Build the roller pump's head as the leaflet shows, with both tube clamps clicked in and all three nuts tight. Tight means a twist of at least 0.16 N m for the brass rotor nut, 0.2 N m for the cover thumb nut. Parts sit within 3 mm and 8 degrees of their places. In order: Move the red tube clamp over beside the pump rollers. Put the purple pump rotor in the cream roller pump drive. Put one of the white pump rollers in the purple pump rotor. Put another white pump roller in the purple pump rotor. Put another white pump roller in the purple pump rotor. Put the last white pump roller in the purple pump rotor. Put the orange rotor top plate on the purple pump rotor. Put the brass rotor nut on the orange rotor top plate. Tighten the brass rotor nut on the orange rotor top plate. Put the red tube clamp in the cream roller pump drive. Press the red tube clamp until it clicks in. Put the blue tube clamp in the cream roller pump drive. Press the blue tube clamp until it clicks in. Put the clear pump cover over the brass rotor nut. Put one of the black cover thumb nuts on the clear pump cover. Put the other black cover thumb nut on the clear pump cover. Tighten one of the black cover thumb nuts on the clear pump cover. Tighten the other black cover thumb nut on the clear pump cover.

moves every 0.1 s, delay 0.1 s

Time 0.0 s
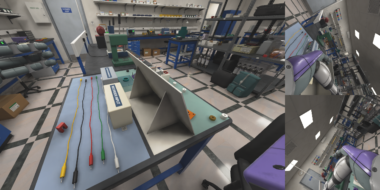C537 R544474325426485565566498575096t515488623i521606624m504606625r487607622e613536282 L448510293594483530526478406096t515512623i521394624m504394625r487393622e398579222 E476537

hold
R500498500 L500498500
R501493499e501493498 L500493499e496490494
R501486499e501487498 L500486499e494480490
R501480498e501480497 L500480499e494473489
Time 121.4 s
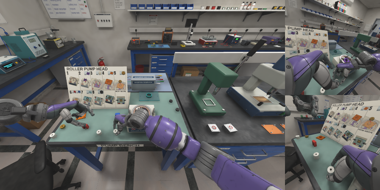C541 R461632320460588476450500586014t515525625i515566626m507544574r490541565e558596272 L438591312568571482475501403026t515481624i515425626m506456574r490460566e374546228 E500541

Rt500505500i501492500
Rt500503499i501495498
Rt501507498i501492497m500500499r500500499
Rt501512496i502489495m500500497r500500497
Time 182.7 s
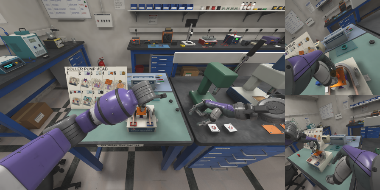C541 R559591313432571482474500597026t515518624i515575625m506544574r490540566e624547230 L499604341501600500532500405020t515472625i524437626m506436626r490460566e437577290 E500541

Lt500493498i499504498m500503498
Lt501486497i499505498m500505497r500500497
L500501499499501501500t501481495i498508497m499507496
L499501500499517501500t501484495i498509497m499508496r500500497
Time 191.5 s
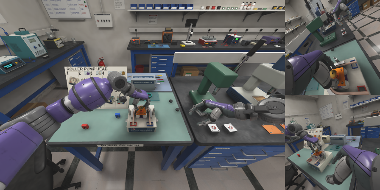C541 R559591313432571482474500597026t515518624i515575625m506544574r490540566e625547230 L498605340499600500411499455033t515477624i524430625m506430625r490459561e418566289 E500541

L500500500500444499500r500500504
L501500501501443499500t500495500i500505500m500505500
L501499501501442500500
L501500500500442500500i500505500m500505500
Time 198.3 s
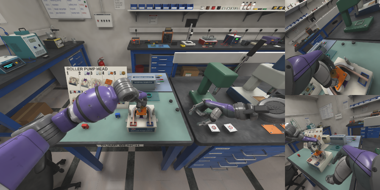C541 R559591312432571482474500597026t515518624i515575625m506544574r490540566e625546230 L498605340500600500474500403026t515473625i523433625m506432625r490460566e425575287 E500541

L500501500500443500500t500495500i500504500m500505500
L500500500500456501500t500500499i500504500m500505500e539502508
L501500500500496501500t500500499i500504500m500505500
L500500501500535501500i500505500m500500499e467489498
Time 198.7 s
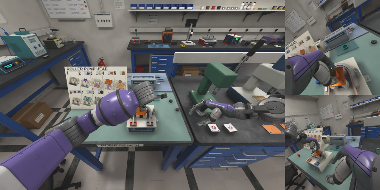C541 R559592313432571482474500597026t515518624i515575625m506544574r490540566e624547230 L499605341500600501524501403021t515473624i523437625m506436626r490460566e436578289 E500541

L498501499499555501500i500505500m500499499
L499500499499559501500t500499500i500500499m500501500
L500500499499558500500t501493499i499503498m500505499r500500499
L500500499499558499500t501488497i499506498m499508498r500500497
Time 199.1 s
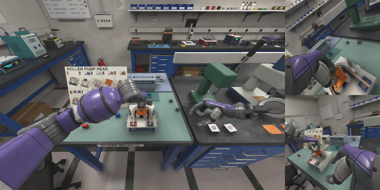C541 R559591313432571482474500597026t515518624i515575625m506544574r490540566e625547230 L499605341499600500457499410021t515473624i524438625m506436625r490460566e424574288 E500541

L499500499500557499500t501484496i499508498m499508497
L499500500500556499500t500486496r500500497
L500500500499555499500t500486496i499509497m500508497r500500497
L500500501499555499500
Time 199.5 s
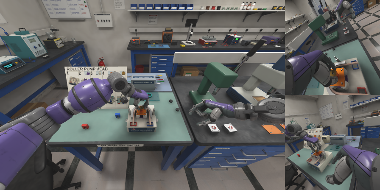C541 R559591313432571482474500597026t515518624i515575625m506544574r490540566e625547230 L498605341499600500406499467018t516471624i524438625m506438625r490459563e418567289 E500541

L500499501500556499500r500500497
L500499500500556500500t500490497i499506498m500506498
L501500500500557500500t500496499i499502499m500502499r500500501
L501499500500550500500t500501500i500499500m500499500
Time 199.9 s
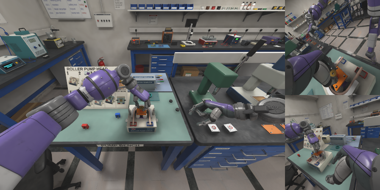C541 R559591313432571482474500597026t515518624i515575625m506544574r490540566e625546230 L498605341500600500411500545018t515471624i524438625m506438625r490459560e431562296 E500541

L501499500500513500500t500501500i500498500m500498500
L500500500500471501500t500501500i500498500m500497500e468509491
Re499504500 L498501499500448501500t500501500i500497500m500497500
L498500499500442500500t500504500i500494500m500494500r500500501
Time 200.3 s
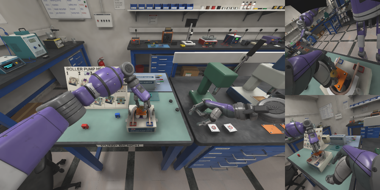C541 R559591312432571482474500597026t515518624i515575625m506544574r490540566e624546230 L498605341499600500411499546023t515474624i524436625m506436625r490459562e438560299 E500541

L500499500501444499500m500494500r500500502
L501500500501444499500t500502500r500500503e467515479
L501499499501446499500r500500503e481519482
L501500500500446499500
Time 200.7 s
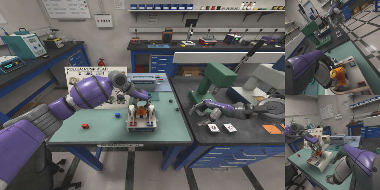C541 R559591313432571482474500597026t515518624i515575625m506544574r490540566e624547229 L498606341498600500405498468032t515477624i524430625m506429625r490459564e419565290 E500541

L501499500500445499500
L501499501501443499500t500498500i499501500m500502500r500500501
L501500500501442500500t500495500i499504500m500505500
L501500500501443500500
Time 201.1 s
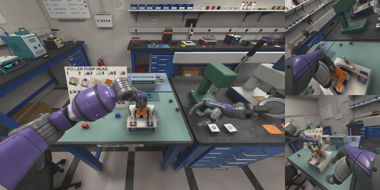C541 R559591312432571482474500597026t515518624i515575625m506544574r490540566e624547229 L498605340500600499466499406029t515475624i524431625m506431625r490460566e423574287 E500541

L500500500500443500500t500496500i500504500m500505500
L500500500500444500500t500496500i500504500m500505500e549507509
L500500500500461501500t500501500i500504500m500505500
L501500500500483502500i500504500m500505500
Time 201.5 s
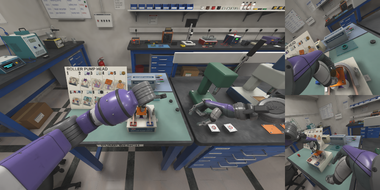C541 R559591313432571482474500597026t515518624i515575625m506544574r490540566e624547229 L499605341501600500533500406021t515472624i523436625m506436626r490459566e437578289 E500541

Li500504500m500500499
Lt500494499i500501500m500503499
L500501499500502500500t501488497i499503498m500506497r500500498e496497501
L500501500500519500500t502480494i499507497m500510496r500500497e480495499
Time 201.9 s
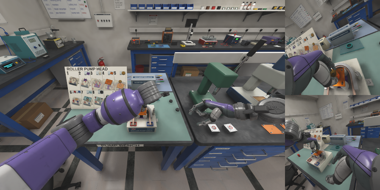C541 R559591313432571482474500597026t515518624i515575625m506544574r490540566e625547229 L499605341500600500540500408020t515472624i524438626m506436626r490460566e442578290 E500541

L500500500499540500500t502480494i499510497m500511496
L499500500499553500500t501479493m499511495r500500497
L499500500500556500500t501477492i498510497m499513495r500500497e454486492
L500500500500557500500t501474490i497512495m499514493
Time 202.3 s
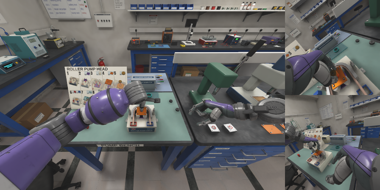C541 R559591313432571482474500597026t515518624i515575625m506544574r490540566e625547230 L499605341499600500484499401017t516470624i524439625m506437625r490459562e429575289 E500541

L499500500500558499500t501473489r500500497
L499500500499557499500
L499500501499555499500m500514494r500499497
L500500501500555499500
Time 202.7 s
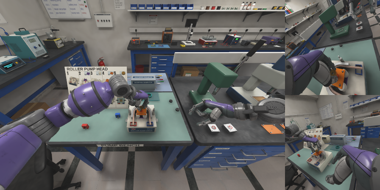C541 R559592313432571482474500597026t515518624i515575625m506544574r490540566e624547230 L499605340499600500417499444016t516469624i523438625m506437625r490459559e417568288 E500541

L500500501500554499500
L500500501500556500500t500474490r500499498
L501500501500558500500t500475491i499512496
L501500501499558500500t500488496i499506498m500507497r500500499
